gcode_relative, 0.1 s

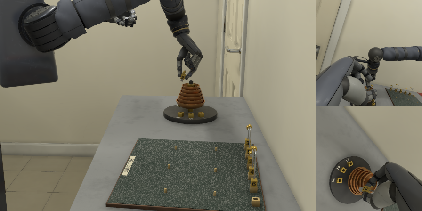R 556 -134 141, -42 -8 -90, 74 -61 -30, 2, tips 15 34 124, 16 58 126, 6 45 63, -10 42 56, -22 41 51. L 436 69 310, -14 -92 -36, -91 27 -33, 11, tips 15 -28 124, 15 -65 126, 6 -43 74, -10 -40 67, -21 -39 59. Base. Camera -248 -1460 491, 45 85 -29, 88 -47 0

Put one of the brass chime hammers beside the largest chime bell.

T1 G91 G1 X9.8 Y9.3 Z-11.2 A-4.0 B-1.0 C3.6 S0.0
T2 G91 G1 X0.0 Y0.0 Z0.0 A0.0 B0.0 C0.0 S11.6
